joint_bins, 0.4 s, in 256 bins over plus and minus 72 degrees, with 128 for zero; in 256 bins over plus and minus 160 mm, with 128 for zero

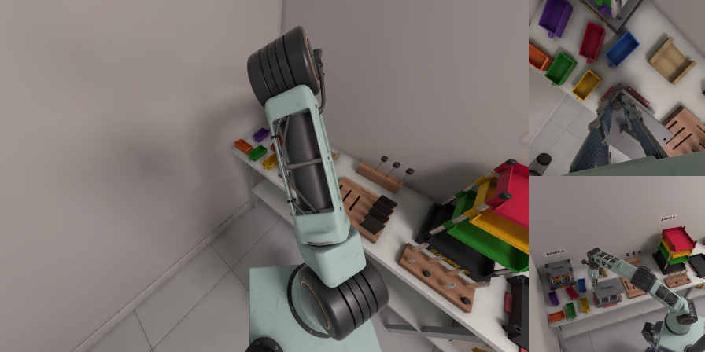R joints -23 44 -44 83 32 66 146, 591 -46 136, 0 1 -100, 13 -99 -1, 23. Torso joints 338. Base. Camera -4 130 647, 63 -3 -78, -6 -100 0

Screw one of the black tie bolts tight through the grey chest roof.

125 129 123 129 131 128 150 0 128 128 128 128
